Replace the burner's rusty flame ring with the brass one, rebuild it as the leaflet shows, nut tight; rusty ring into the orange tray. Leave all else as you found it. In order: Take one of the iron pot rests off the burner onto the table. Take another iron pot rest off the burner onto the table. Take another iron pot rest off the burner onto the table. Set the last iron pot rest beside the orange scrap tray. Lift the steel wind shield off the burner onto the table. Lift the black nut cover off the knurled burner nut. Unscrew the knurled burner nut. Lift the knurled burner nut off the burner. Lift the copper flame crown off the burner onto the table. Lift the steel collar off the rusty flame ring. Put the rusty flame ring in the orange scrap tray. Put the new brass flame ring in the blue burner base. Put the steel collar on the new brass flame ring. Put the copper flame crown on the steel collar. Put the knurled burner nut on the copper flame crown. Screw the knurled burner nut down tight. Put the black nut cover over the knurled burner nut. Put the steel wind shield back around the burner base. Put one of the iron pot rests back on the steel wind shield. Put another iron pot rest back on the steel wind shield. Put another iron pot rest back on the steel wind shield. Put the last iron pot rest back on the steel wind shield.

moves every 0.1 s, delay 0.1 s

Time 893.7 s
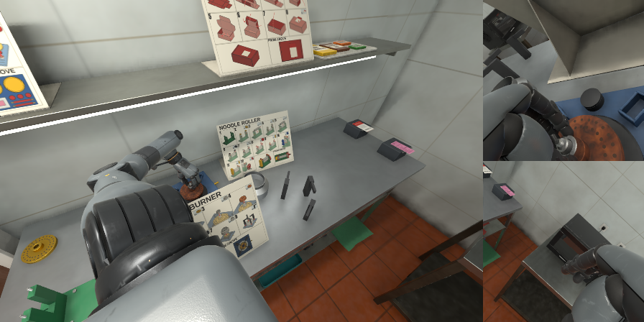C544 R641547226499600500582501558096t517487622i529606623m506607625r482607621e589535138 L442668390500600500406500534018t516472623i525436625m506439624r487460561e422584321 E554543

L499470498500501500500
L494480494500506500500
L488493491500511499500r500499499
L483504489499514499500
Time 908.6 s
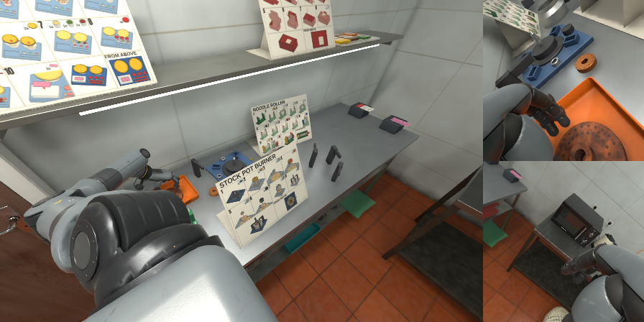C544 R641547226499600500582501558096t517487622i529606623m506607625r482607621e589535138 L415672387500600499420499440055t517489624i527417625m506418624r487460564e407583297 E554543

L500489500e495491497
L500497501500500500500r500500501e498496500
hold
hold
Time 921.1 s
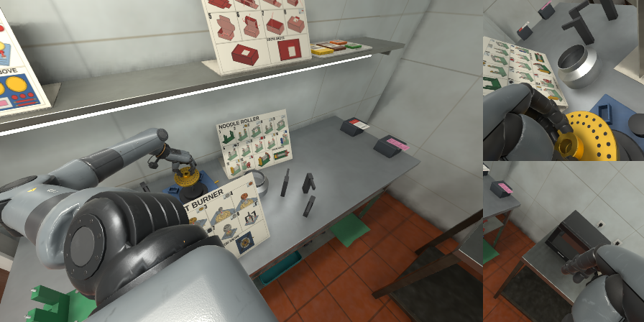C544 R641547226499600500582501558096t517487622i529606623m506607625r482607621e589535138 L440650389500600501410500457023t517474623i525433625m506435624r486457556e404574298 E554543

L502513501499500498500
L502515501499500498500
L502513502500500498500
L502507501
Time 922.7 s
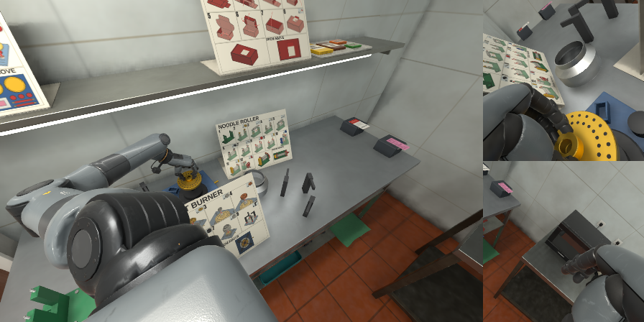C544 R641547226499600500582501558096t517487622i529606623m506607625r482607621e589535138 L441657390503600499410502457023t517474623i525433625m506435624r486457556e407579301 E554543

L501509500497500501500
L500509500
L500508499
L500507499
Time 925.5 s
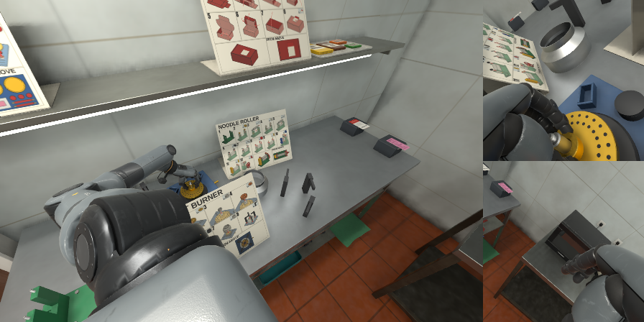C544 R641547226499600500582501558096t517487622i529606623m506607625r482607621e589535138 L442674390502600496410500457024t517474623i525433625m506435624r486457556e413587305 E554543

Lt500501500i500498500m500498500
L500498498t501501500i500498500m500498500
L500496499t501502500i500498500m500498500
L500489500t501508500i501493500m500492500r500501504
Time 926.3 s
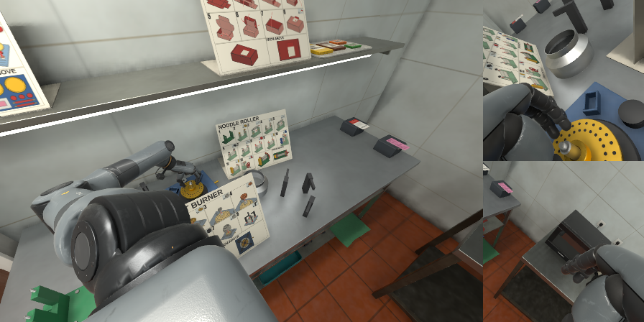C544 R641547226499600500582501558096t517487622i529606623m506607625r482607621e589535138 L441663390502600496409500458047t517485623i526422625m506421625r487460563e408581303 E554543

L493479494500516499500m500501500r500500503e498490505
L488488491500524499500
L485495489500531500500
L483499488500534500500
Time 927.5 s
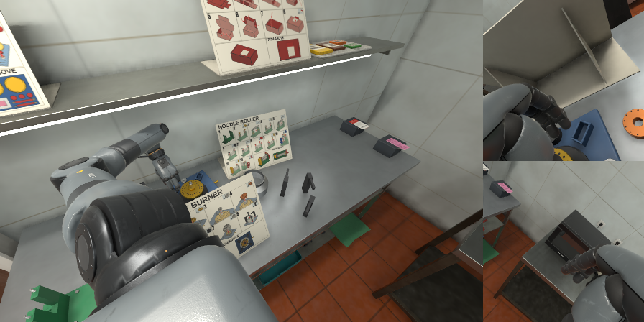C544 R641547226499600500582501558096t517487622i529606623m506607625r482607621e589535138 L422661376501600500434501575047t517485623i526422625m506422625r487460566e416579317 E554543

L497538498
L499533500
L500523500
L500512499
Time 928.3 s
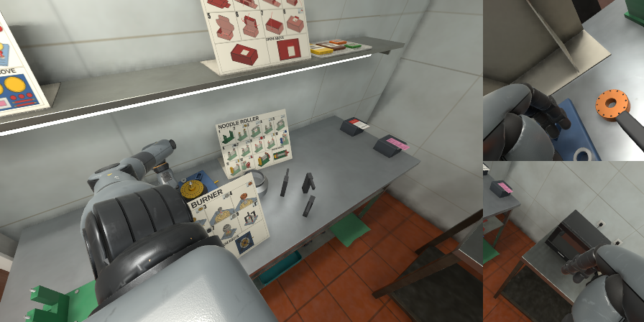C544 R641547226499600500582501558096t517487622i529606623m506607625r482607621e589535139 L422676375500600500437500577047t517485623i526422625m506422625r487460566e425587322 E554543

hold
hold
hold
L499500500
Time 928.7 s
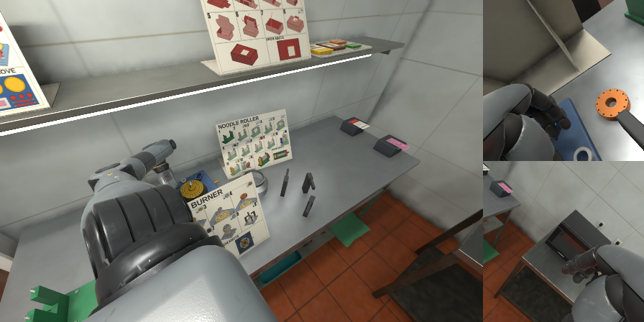C544 R641547226499600500582501558096t517487622i529606623m506607625r482607621e589535138 L422676375500600500437500577047t517485623i526422625m506422625r487460566e425587321 E554543

hold
hold
L498505502t500497500i500504500m500503500
L496511503t500495500i499506500m500505500
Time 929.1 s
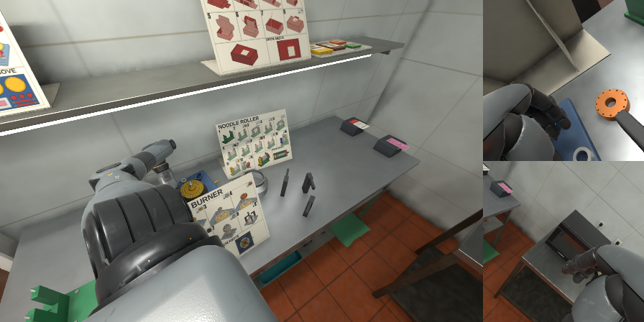C544 R641547226499600500582501558096t517487622i529606623m506607625r482607621e589535138 L421676376500600500437500577047t517485623i526422625m506422625r487460566e426588323 E554543

L497515502500500499500i499506499m500505500
L498517501t500496500i499507499m500505500
L499514501t500496500i499506500m500505500
L501508499t500496500m500505500e528501517
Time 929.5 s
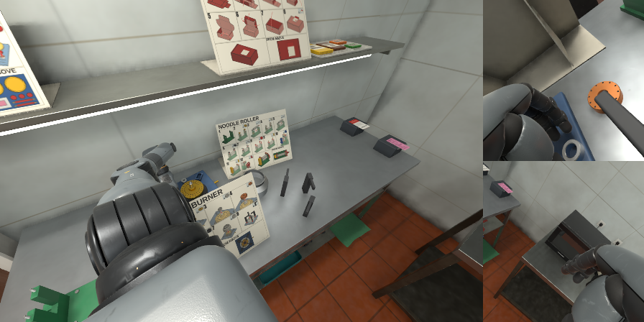C544 R641547226499600500582501558096t517487622i529606623m506607625r482607621e589535138 L420683376501600500437501577035t517480624i526430624m506428625r487460566e440591330 E554543

Lt500496500i500504500m500505500e515500508
Lt500496500i499506500m500505500
Lt500496500i499506500m500505500
L499500500t500496500i499506500m500505500
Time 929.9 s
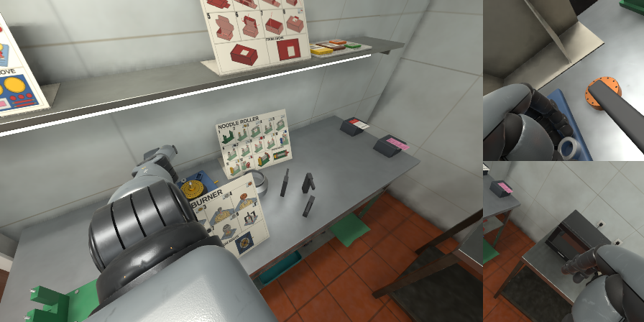C544 R641547226499600500582501558096t517487622i529606623m506607625r482607621e589535138 L420684376500600500437501577024t517475624i525435625m506434625r487460566e443591332 E554543

Lt500501500i500500499m500505500
Lt500499500i500503499m500501500
Lt501490498i499507498m500504498r500500499
Lt502480495i499511498m500506497r500500497
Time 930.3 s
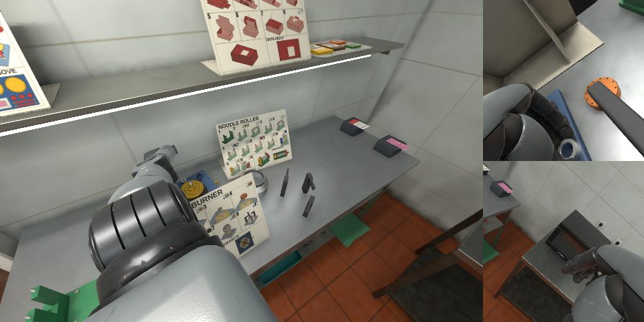C544 R641547226499600500582501558096t517487622i529606623m506607625r482607621e589535138 L420684376500600500437500578022t516475624i525437625m506438625r487460566e443591332 E554543

Li499510497
Li499511497m500507497r500500497
L499498502r500500497e487500491
L499490502e465497481
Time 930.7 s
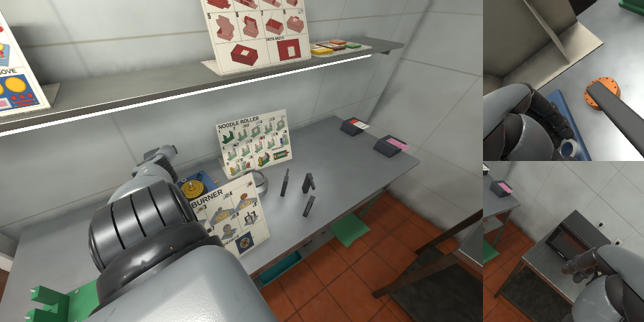C544 R641547226499600500582501558096t517487622i529606623m506607625r482607621e589535138 L420684376500600500437500577019t516474624i525438625m506438624r487459563e441591331 E554543

L499482501t503481495i499512496m500507497r500500497e460490477
L500473499t503479494i499513496m500508497r500500497e463485478
L501465499t503476493i499514495m500509496
L502464500t504475492m500510496r500499497
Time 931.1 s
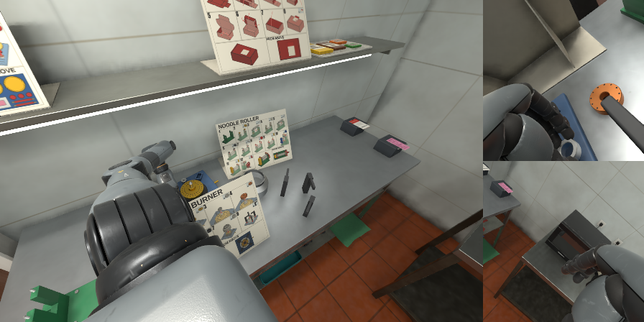C544 R641547226499600500582501558096t517487622i529606623m506607625r482607621e589535138 L420673377500600500437500577019t516473624i525438625m506439624r487459559e424585322 E554543

L505467503
L509473506500500500500
L514478511
L523486517t503479494i499513496m500508497r500499499
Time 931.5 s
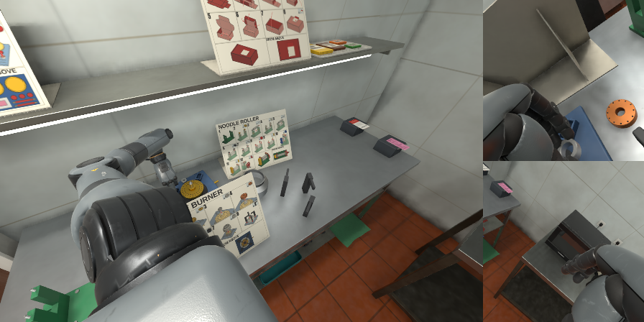C544 R641547226499600500582501558096t517487622i529606623m506607625r482607621e589535138 L424660379500600500437500577019t516473624i525438625m506439624r487458557e419579320 E554543

L531492523t503483495i499511496m500506497
L535497525
L533500523
L522504516m500506498
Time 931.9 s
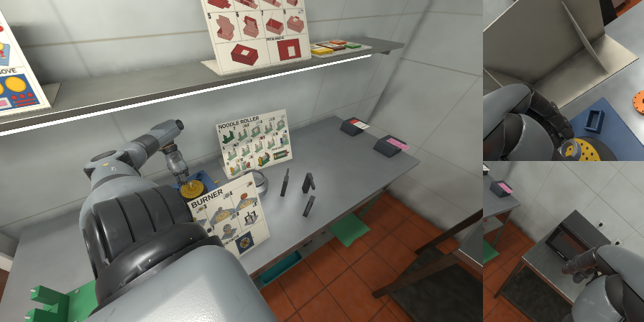C544 R641547226499600500582501558096t517487622i529606623m506607625r482607621e589535138 L437658388500600500437500577019t517474624i525438625m506439624r486458556e429582328 E554543

L511507508
L504505502
hold
hold
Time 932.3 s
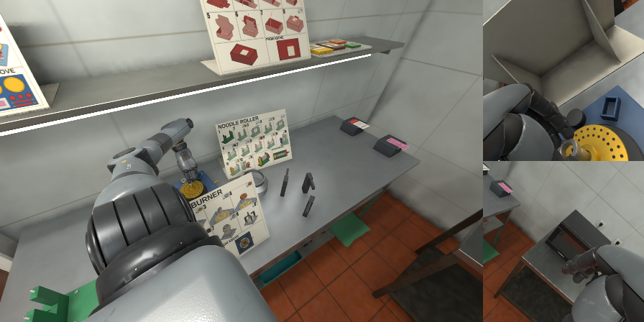C544 R641547226499600500582501558096t517487622i529606623m506607625r482607621e589535138 L441660391500600500437500577019t517473624i525438625m506439624r486458556e433583331 E554543

hold
L502504499
L504509497
L503512497
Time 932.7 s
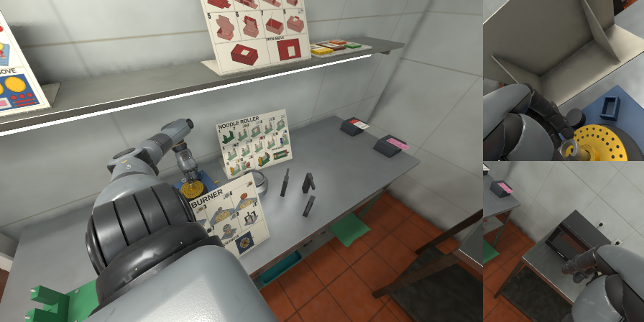C544 R641547226499600500582501558096t517487622i529606623m506607625r482607621e589535138 L442662391500600500437500577019t517473624i525438625m506439624r486458556e433584330 E554543

L500513499
L499514500
L500514500t502481494i499512496
L501511500
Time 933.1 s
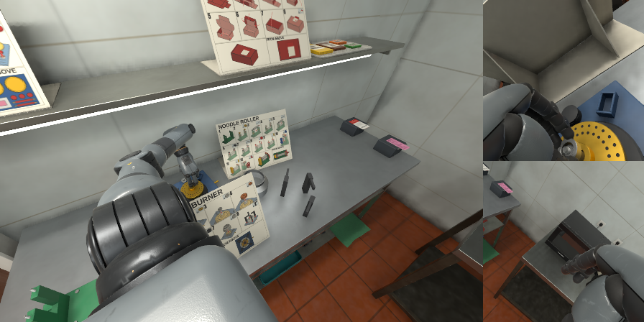C544 R641547226499600500582501558096t517487622i529606623m506607625r482607621e589535138 L442668390500600500437500577019t517473623i525438625m506439624r486458556e438587332 E554543

L501508500t502482495
hold
L500501499t502480494m500507497
Lt503477493i499513496m500508496
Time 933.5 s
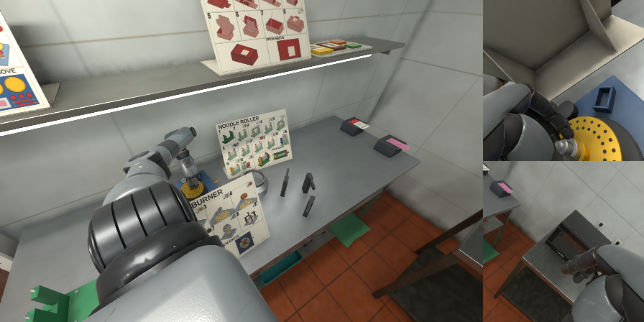C544 R641547226499600500582501558096t517487622i529606623m506607625r482607621e589535138 L442670391500600500437500578019t516474623i525438625m506439624r486458556e440587333 E554543

Lt503475492i499514495m500509496
Lt502481495i499511497m500507497
Lt501494499i500504499m500502499
L500500500t500501500i500499500m500499500
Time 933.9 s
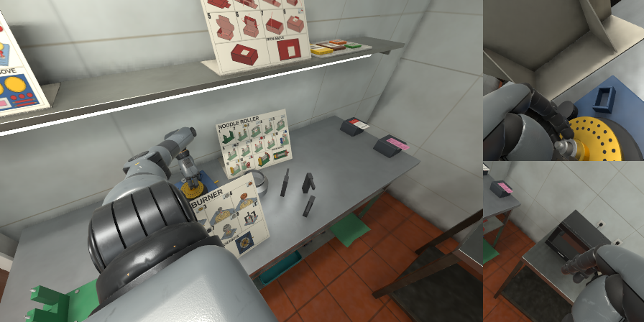C544 R641547226499600500582501558096t517487622i529606623m506607625r482607621e589535138 L442670390500600500437500578019t516474623i525438625m506439624r486458556e439587333 E554543

Lt500501500i500498500m500498500
L500499500t500501500i500498500m500498500
L500491500t500502500i500497500m500497500
L500481500t500505500i501493500m500493501r500501502
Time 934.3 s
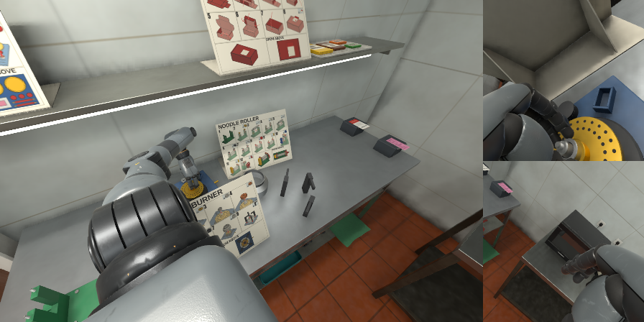C544 R641547226499600500582501558096t517487622i529606623m506607625r482607621e589535138 L442670390500600500437500578024t516476624i525436625m506437624r486458556e438587332 E554543

L499473499t501510500i501488500m500487501r500501505
L497472496500499500500t501514500i502484500m500483500r500501505e476484491
L493483490500494499500t501516500i502482500m500482500r500501505
L489496483500489499500t500515500i501484500m500484500r500501505
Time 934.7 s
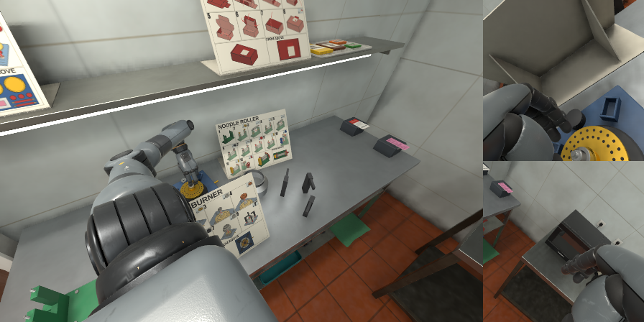C544 R641547226499600500582501558096t517487622i529606623m506607625r482607621e589535138 L441659388500600500434500575054t517490624i527419625m506419625r487459561e427581327 E554543

L484508477500486499500t500508500r500501505
L480516474500484500500
L479518472500483500500r500500502
L480518472500483499500
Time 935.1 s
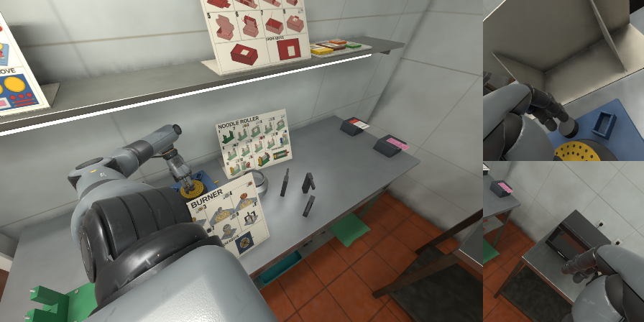C544 R641547226499600500582501558096t517487622i529606623m506607625r482607621e589535138 L433664377500600500418500557072t517498624i528409625m506409625r487460566e415582314 E554543

L480518472500483499500
L480518472500483500500e483500468
L479518472500482500500
L479518472500483500500
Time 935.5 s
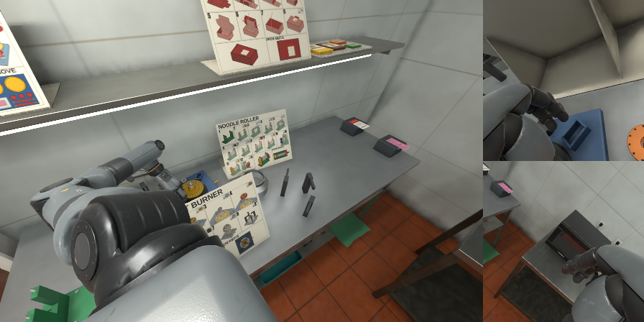C544 R641547226499600500582501558096t517487622i529606623m506607625r482607621e589535138 L423672365500600500406500533072t517498624i528409625m506409625r487460566e407582300 E554543

L481517473500484500500
L482515475500485500500
L486512481500489500500
L491509487500493500500
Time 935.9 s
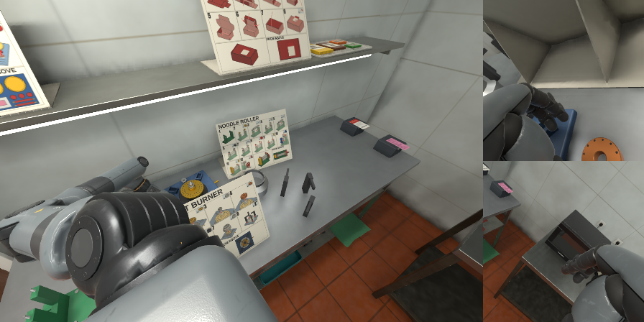C544 R641547226499600500582501558096t517487622i529606623m506607625r482607621e589535139 L416679355500600500401500512072t517498624i528409625m506409625r487460566e404584288 E554543

L496504494500496500500
hold
L500500500
hold
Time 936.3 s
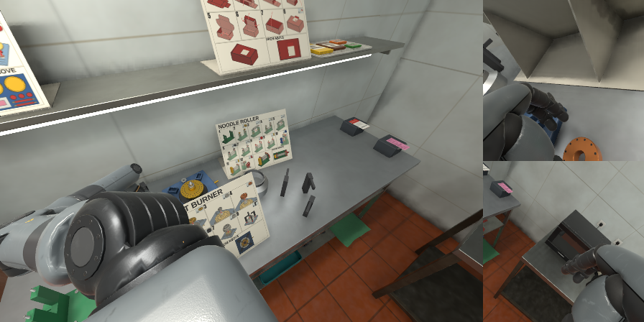C544 R641547226499600500582501558096t517487622i529606623m506607625r482607621e589535138 L415680353500600500400500508072t517498624i528409625m506409625r487460566e404584286 E554543

L500501500t500498500m500503500
L499505501t500496500i500503500m500505500
L498510502501500500500
L498515502t500496500m500505500
L498517501t500496500i500503500m500505500
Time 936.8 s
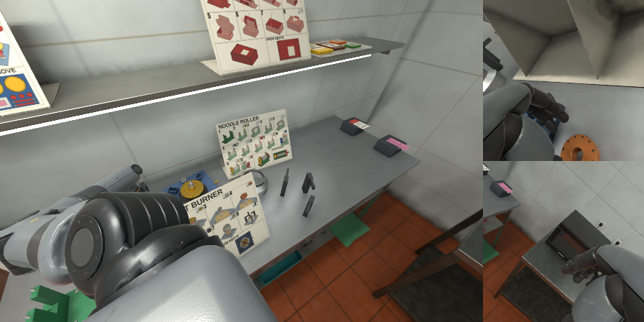C544 R641547226499600500582501558096t517487622i529606623m506607625r482607621e589535139 L414683354500600500400500508066t517494624i527411625m506414625r487460566e406587288 E554543

L499514501m500505500
L500509500t500496500i500503500m500505500
Lt500496500i500503500m500506500
Lt500496500m500506500
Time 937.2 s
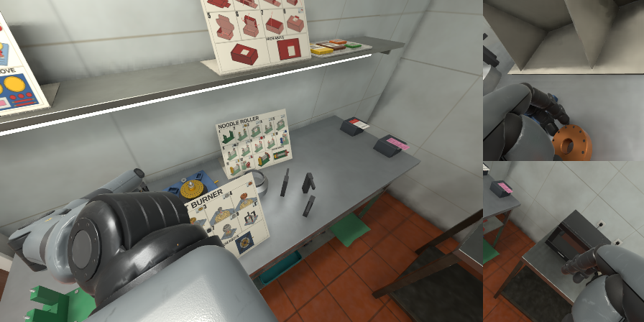C544 R641547226499600500582501558096t517487622i529606623m506607625r482607621e589535138 L414688354500600500400500508056t517490624i527415625m506420625r487460566e408590290 E554543

L500500500t500496500i500503500m500506500
Lt500496500i500503500m500500499
Lt500501500i500503500
Li500504500
Li500505500
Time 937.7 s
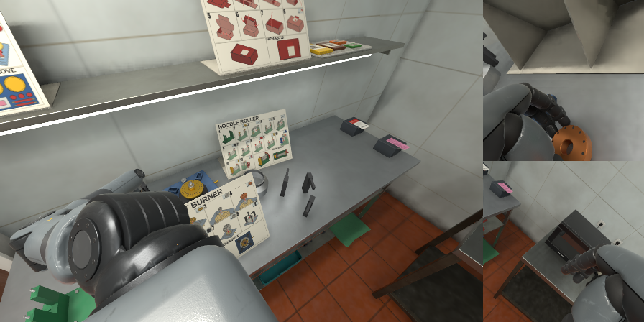C544 R641547226499600500582501558096t517487622i529606623m506607625r482607621e589535138 L414688354500600500400500508051t517489624i527420625m506422624r487460566e408590290 E554543

hold
Li500505500
Lt500493499i500503499m500503499
Lt501482498i499507499m500508499r500500497
Lt502473495i499511497m500512497
Lt502474495i499513497r500500497
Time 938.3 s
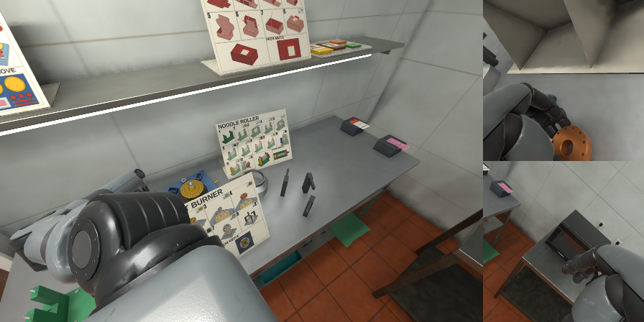C544 R641547226499600500582501558096t517487622i529606623m506607625r482607621e589535138 L414689354500600500400500508046t517486623i526422625m506424624r487460564e408590290 E554543

Lt502473495i499515497m500513497r500500497
Lr500500497
Li499515498
L500498500r500500497
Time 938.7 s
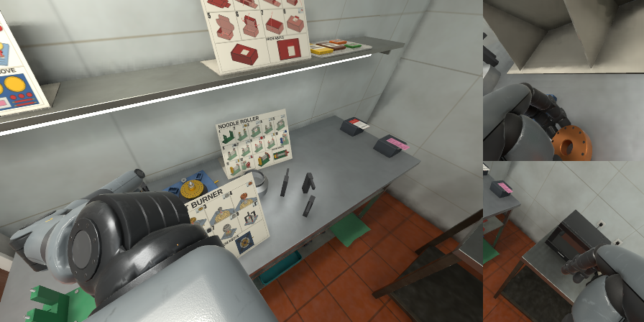C544 R641547226499600500582501558096t517487622i529606623m506607625r482607621e589535138 L414688354500600501400500508046t516486624i526423625m506425624r487460561e408590290 E554543

L500491500e495491499
L500481500
L500470499500501500500r500499498
L501463499
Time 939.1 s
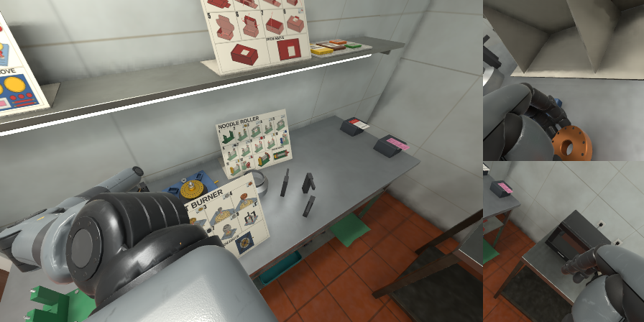C544 R641547226499600500582501558096t517487622i529606623m506607625r482607621e589535138 L414681353500600501400500509046t516486624i526423625m506425624r487459559e405584287 E554543

L501461500
L501463501t503473494r500499499e492485488
L504468504e497497490
L507473510e502508493
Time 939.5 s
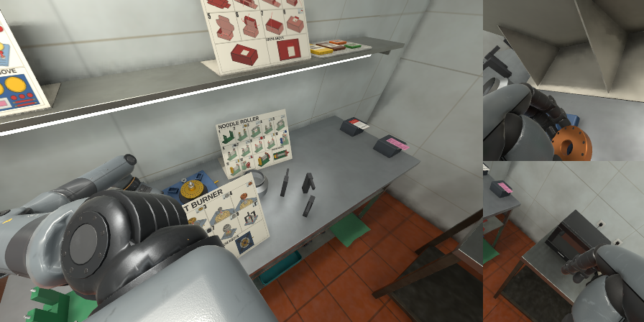C544 R641547226499600500582501558096t517487622i529606623m506607625r482607621e589535138 L415663355500600501400500509045t516486623i526423625m506425624r487458557e401578282 E554543

L513480519e508518502
L520487527e509516515
L526494534
L529498540
